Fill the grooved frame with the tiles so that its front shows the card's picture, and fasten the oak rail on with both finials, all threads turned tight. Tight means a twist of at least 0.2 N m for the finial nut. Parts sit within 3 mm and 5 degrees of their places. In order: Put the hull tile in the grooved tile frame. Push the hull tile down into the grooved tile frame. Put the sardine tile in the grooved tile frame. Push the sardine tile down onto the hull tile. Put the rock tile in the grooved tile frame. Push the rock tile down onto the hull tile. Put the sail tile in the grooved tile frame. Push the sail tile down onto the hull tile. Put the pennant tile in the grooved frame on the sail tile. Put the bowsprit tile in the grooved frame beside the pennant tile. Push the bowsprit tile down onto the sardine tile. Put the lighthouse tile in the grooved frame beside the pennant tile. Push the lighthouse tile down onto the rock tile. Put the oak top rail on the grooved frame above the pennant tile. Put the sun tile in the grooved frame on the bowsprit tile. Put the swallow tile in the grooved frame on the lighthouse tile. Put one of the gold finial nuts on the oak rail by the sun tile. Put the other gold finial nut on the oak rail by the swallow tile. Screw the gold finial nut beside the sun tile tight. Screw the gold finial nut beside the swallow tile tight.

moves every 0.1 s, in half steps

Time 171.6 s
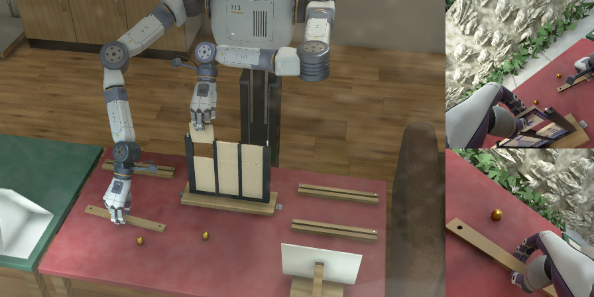C540 R407852585500600500465500406019t514529624i524563625m506563625r490543556l478542551e401752672 L474777610501600496520504598003t515462624i524445626m506444625r490457556l478459551e559724614

hold
hold
Rt501512497i500495499m500493497 L503514499501500503500
Rt501511497i500496499 L505532498502500505500
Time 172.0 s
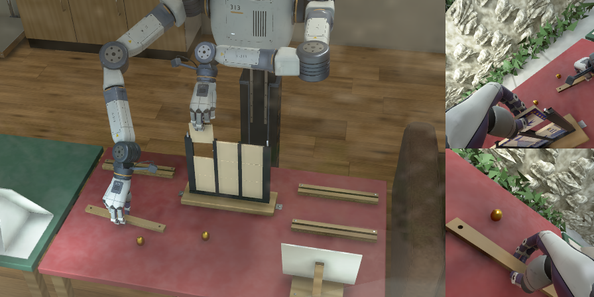C540 R407852585500600500465500406019t514529624i524563625m506563625r490543556l478542551e401752672 L474777610501600496520504598003t515462624i524445626m506444625r490457556l478459551e559725614

L505556498502500505500
Rt501510498m500494498 L503566499500500504500e506534501
L500560500e501530503
Rt501509498i499497499 L500546500e499518502
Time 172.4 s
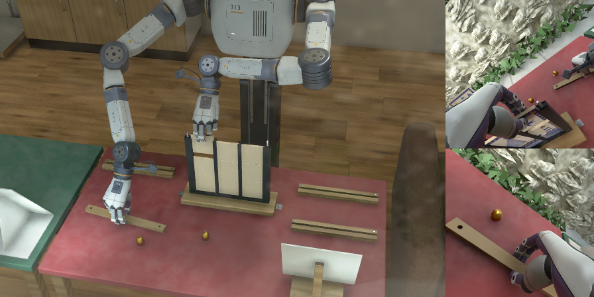C540 R407852585500600500465500406020t515528625i524563625m506563625r490543556l478542551e401752672 L474789610498600496520504598003t515462624i524445626m506444625r490457556l478459551e560731614

L500528500e499514502
R500498500 L502516501t501493498i499505498m500502499
R500484500 Lt500498500i500502500m500501500
R500466500t500509498m500495498 L500500500t500501500i500499500m500499500
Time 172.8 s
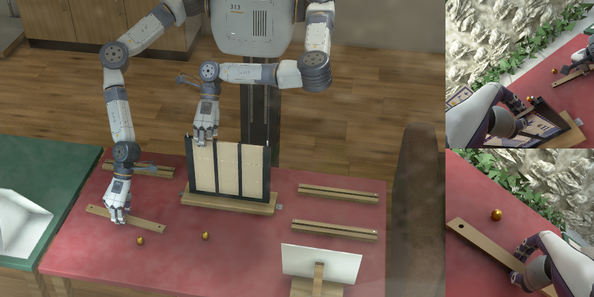C540 R407851585500600500465500406020t515528625i524563625m506563625r490543556l478542551e401751672 L474793610498600496520504598004t515463625i524445626m506444625r490457556l478459551e560733614

R503440499 Lt500503500i500496500m500497500
R512422500 L499496502t500505500i500494500m500495500
R537412495500498500500e478448506 L500480500t500506499i500492499m500494500r500502504l500500503
R564416492502496501500 L502460501t500504499i500495499m500496500r500501504l500501503
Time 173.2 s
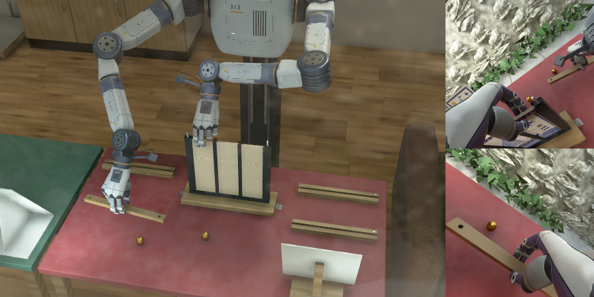C540 R409837585500600500465500406020t515528625i524563625m506563625r490543556l478542551e396743674 L474792610498600496520504598013t515468625i524439626m506439625r490457556l478459551e560733614

R585418490 L510432499t500501500r500502507l501502506
R590422490501496498500 L524418495i500501500r500500504l500501504
R592424491501496498500e509468480 L557430488i500501500r500500504l500500503e559456489
R591428493500494500500e516468472 L589458483503500499500r500500502l500500502e593468492
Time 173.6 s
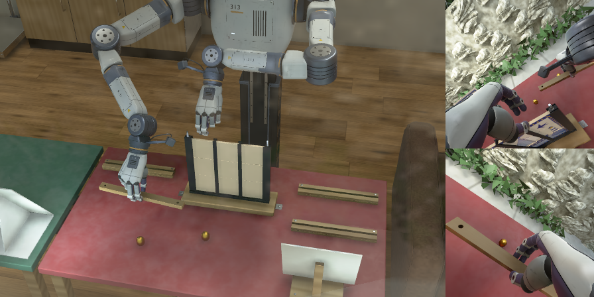C540 R426822583500600500468500405020t515528625i524563625m506563625r490543556l478542551e397737672 L479778609497600496520504598016t515469625i524438625m506437625r490459563l478460557e566725613

R593428497e515464474 L611480477r500500502e614482497
R593428501500496500500 L617488475e621492508
R594428509501496498500e512478482 L619492475501500498500r500500501l501500501e625494517
R590428516501496498500e518472476 L616492477r500501501e623492525
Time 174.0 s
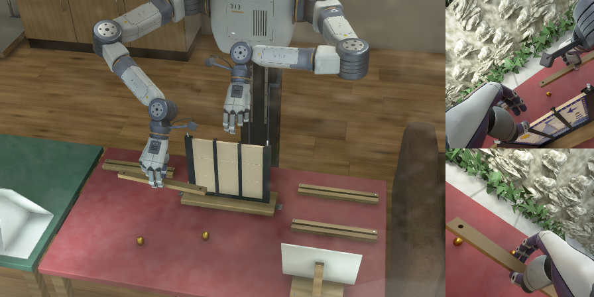C540 R444807583500600499471499404020t515528625i524563625m506563625r490543556l478542551e400730667 L501775604497600497520503598016t515469625i524438625m506437625r490459565l478460558e589723614

R591434525502496501500e521470475 L617494478502502497500e623494538
R590430527502496501500e524460472 L615490479r500501501e622494547
R592434535502496501500 L618492476e619498557
R589434538500496500500 L618492476e616496567
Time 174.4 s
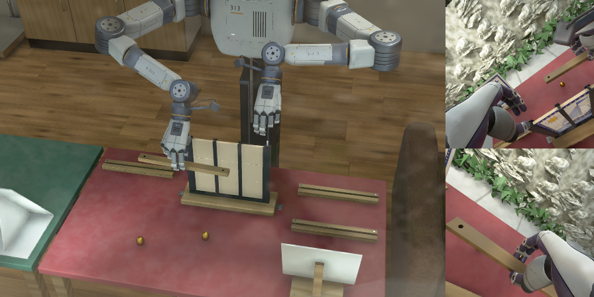C540 R462794589500600500473500404020t515528625i524563625m506563625r490543556l478542551e404724662 L524773600499600498521502598016t515469625i524438625m506437625r490460566l479460559e614722623

R588436544500496500500 L617492478503500499500
R587440546501496498500 L615492479
R587438546501496498500 L616492477
R585440545502496501500 L614492476501500498500
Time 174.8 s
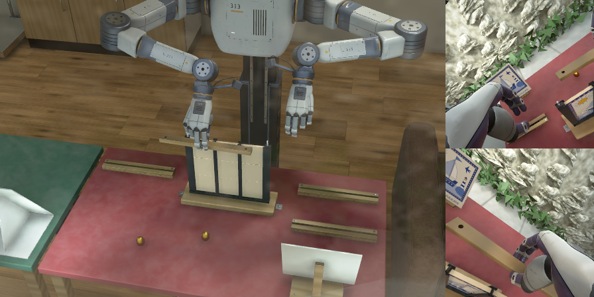C540 R479782597500600500476500403020t515528625i524563625m506563625r490543556l478542551e410718656 L547772596499600499521501598016t515469625i524438625m506437625r490460566l479460559e635722639

R581448543502496501500 L611492477
R573464538500496500500 L601492478501502498500
R548494524 L580494483
R522518510 L554496489
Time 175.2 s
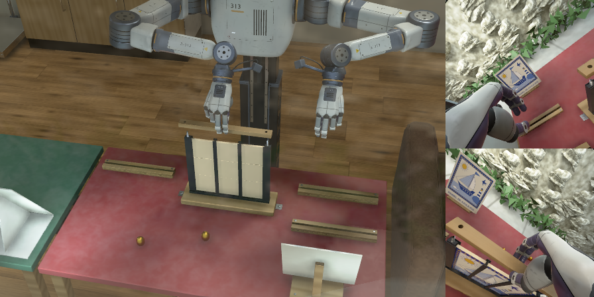C540 R493774605500600499478499402020t515528625i524563625m506563625r490543556l478542551e418714651 L567770592500600500522500598016t515469625i524438625m506437625r490460566l479460559e647722655

R503522502 L524498493
L506498497
hold
hold
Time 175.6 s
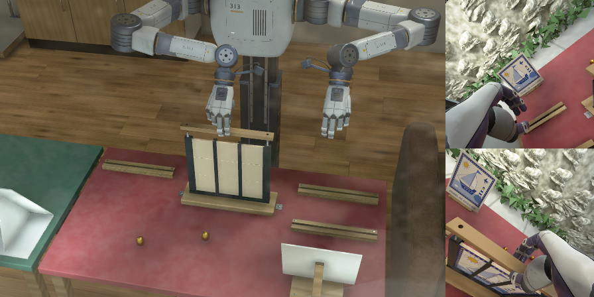C540 R494777605500600500478500402020t515528625i524563625m506563625r490543556l478542551e419716650 L570770591500600500522500597016t515469625i524438625m506437625r490460566l479460559e648722657

hold
R502504501502498501500t499513497i500495499m499493497
R500510500503498499500t499514496m499492497
R500514500503496499500t500515496i499494499m499491497
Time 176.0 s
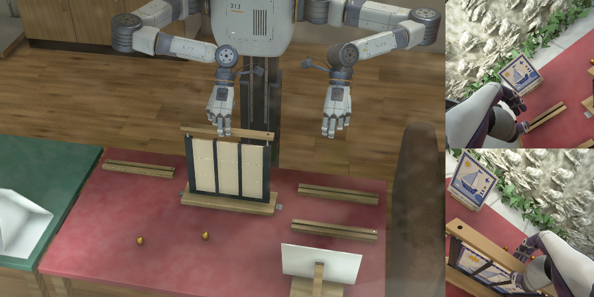C540 R494778605500600500479500402020t514528625i524563625m506563625r490543556l478542551e419717650 L570770591500600500522500598016t515469625i524438625m506437625r490460566l479460559e648722657

R500512500e499498502
Ri499494498m500491496e502496501 Le501496498
hold
hold
